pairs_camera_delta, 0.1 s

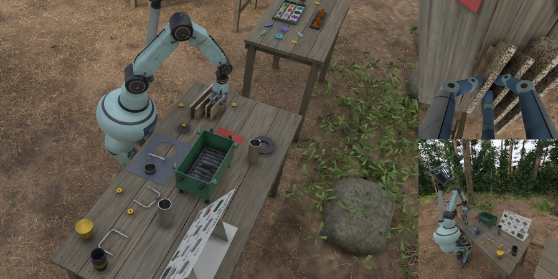R 50 -215 2304, -11 66 74, -85 -45 28, 24, tips 0 -20 147, 18 10 147, -17 10 146. Base. Camera 1575, 5 -70 -71

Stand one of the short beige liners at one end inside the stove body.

position x=+0 y=+0 z=+0 grip=-8 thumb thumb_x=+0 thumb_y=+5 thumb_z=+0 index index_x=-5 index_y=-2 index_z=+0 middle middle_x=+4 middle_y=-2 middle_z=+0 | base forward=+0 left=+0 turn_left=+0.0
